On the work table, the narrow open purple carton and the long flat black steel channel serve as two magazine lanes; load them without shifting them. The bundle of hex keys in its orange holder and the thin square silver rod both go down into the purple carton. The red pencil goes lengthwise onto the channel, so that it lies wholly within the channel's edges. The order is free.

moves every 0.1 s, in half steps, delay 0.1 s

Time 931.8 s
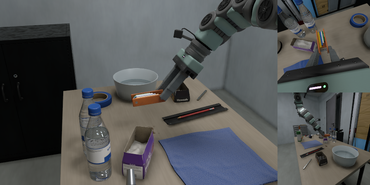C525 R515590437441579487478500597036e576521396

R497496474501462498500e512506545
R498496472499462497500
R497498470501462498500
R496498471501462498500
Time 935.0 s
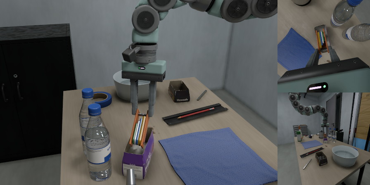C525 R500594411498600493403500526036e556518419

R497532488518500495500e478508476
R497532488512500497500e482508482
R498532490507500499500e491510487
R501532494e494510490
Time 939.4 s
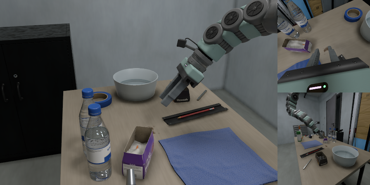C525 R519598446436577502503500600034e600523406

R525504541501538507500e511500463
R525504545504540506500e503502461
R525504545503540504500
R527502546503540504500
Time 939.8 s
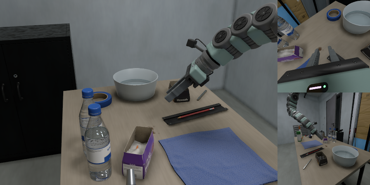C525 R524599455436574520531501595034e601523399

R527502546503540504500
R528504544504540502500
R528506544504540502500
R530506543504540502500
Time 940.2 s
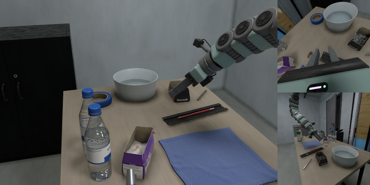C525 R529600464441572537554501584034e597524393

R532504544502540501500
R529504542500540500500
R530506545501540498500
R530506543501540498500
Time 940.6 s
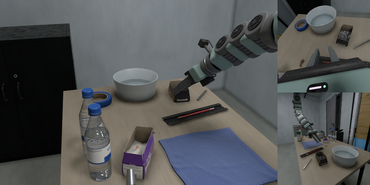C525 R536601473453571552575501566034e586525386

R532504544501540498500
R532506544501540498500
R533508542499540497500
R532508540498540499500
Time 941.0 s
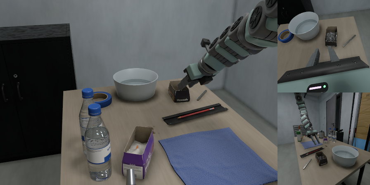C525 R543602484473571565592500538034e564524387

R532508540498540499500
R534508540496540498500
R533508542495540497500
R533510542495540497500
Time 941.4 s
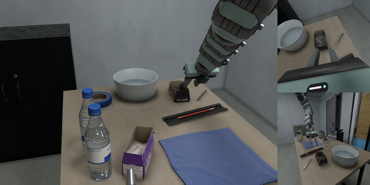C525 R549604491490572568599501514034e551521393

R534510540494540499500
R533510538493540501500
R533510538493540501500
R530512534493536501500
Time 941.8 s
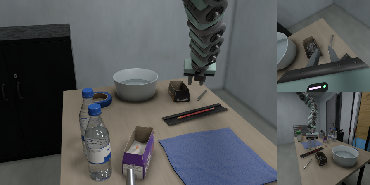C525 R557607501512576564598501481034e533514415

R530510534491534500500
R527512531490532502500
R527512533491530505500
R527518528491528505500
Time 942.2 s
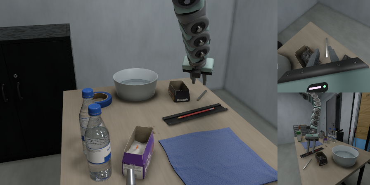C525 R563609508525579556591500458034e528508435

R525536532492522503500
R523552535495516502500
R523558526496508503500
R514552513
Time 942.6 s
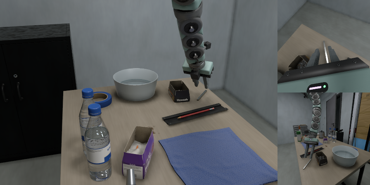C525 R568617514531581549585499447034e532509448

R505534503
hold
R500504496
hold
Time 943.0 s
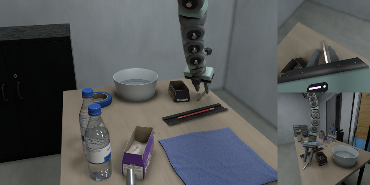C525 R569622515531582549585500447034e538515451

hold
hold
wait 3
R502508501500502500500
R504516502
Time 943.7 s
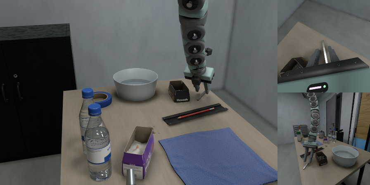C525 R569623515530582549585500448034e538515451

R505518504
R503514504
R502508501
hold
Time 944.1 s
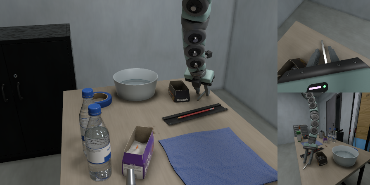C525 R570626516531582549585500447034e542518451

hold
R500500500500500500466
hold
hold
hold
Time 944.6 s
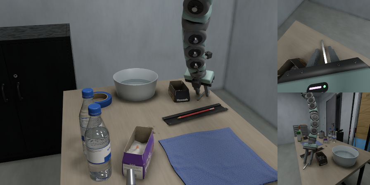C525 R569626516531582549585500447031e542518451

hold
hold
hold
hold
